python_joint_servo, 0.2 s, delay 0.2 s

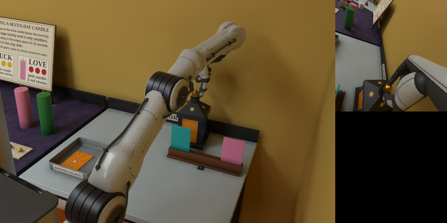R joints 3 48 36 5 99 -101, 789 100 1102, 1 0 -100, 39 92 0, 17, tips 21 40 176, 21 94 178, 9 62 105, -14 57 94, -31 56 84. Torso joints 488. Base. Camera -410 -451 1667, 77 44 -45, 51 -86 4
arm.servo_j([0.046, 0.841, 0.632, 0.079, 1.728, -1.765])
arm.gripper.move(0.017)
arm.move_thumb(0.021, 0.040, 0.176)
arm.move_index(0.021, 0.094, 0.178)
arm.move_middle(0.009, 0.062, 0.105)
arm.move_ring(-0.014, 0.057, 0.094)
arm.move_little(-0.031, 0.056, 0.084)
torso.move(0.488)
base.move(0.000, 0.000, 0.000)

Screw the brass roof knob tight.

arm.servo_j([0.050, 0.908, 0.517, 0.044, 1.837, -1.819])
arm.move_index(0.022, 0.094, 0.178)
arm.move_middle(0.009, 0.061, 0.105)
arm.move_little(-0.030, 0.056, 0.084)
